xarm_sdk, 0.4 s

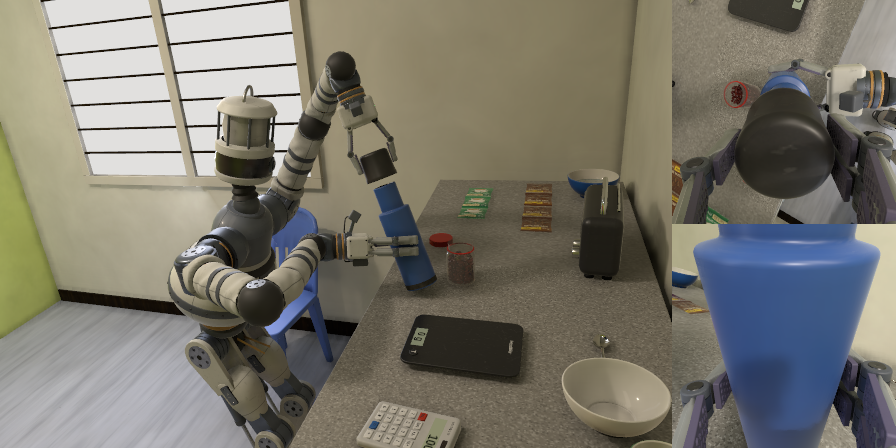R 494 -22 116, 93 35 -5, 35 -89 30, 72. L 418 14 306, 33 -13 -93, -89 -36 -27, 72. Camera 786 -1147 655, -36 85 -38, 93 35 -10
right.set_servo_cartesian([494.3, -21.6, 116.1, 100.4, -72.5, 100.6])
right.set_gripper_position(509)
left.set_servo_cartesian([417.5, 13.5, 306.1, -164.1, -13.7, -71.7])
left.set_gripper_position(510)

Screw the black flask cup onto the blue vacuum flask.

right.set_servo_cartesian([493.3, -21.1, 119.2, 99.9, -72.4, 101.2])
right.set_gripper_position(440)
left.set_servo_cartesian([417.4, 13.4, 306.2, -164.1, -13.7, -71.7])
left.set_gripper_position(441)
